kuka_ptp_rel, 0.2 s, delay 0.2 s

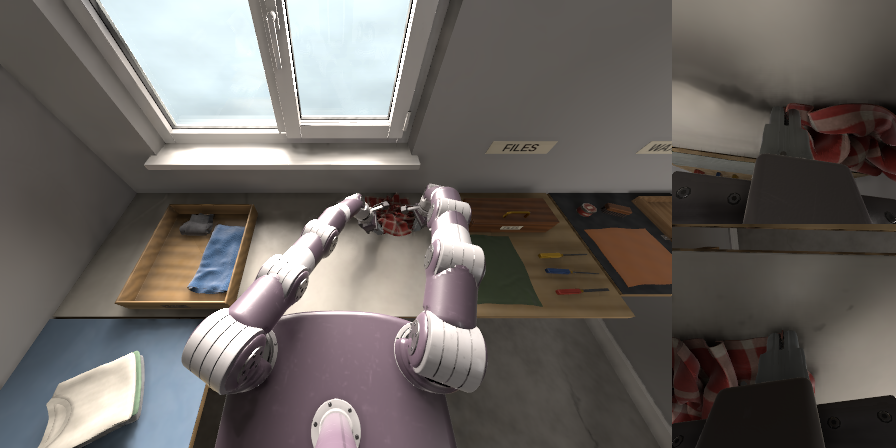R joints 19 82 10 38 0 50 60, 578 -362 813, 0 0 -100, -98 -20 0, 2. L joints -28 104 -9 27 40 49 93, 556 -193 819, 0 -55 -84, 100 0 0, 2. Torso joints 782. Base. Head 0 55. Camera 15 -1 1647, 57 0 -82, 0 -100 0

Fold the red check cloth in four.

R: PTP_REL {A1 0.01, A2 -1.83, A3 0.73, A4 1.44, A5 -0.01, A6 -0.39, A7 0.00}
R: GRIP(0.4)
L: PTP_REL {A1 -0.01, A2 -3.47, A3 1.67, A4 3.67, A5 1.12, A6 -1.45, A7 -1.67}
L: GRIP(0.0)
